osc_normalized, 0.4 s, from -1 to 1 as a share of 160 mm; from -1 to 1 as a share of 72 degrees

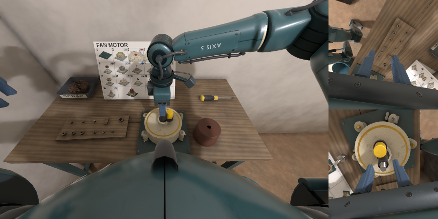R 393 7 160, -1 0 -100, -100 -1 1, 40. L 310 390 299, 0 0 -100, 94 34 0, 35. Base. Head 0 50. Camera 106 0 493, 64 0 -77, 0 -100 0

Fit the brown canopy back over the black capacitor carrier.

[-0.045, -0.286, 0.124, 0.000, 0.000, 0.000, -0.45, 0.000, 0.000, 0.000, 0.000, 0.000, 0.000, 0.36, 0.000, 0.000, 0.000, 0.000, 0.000]
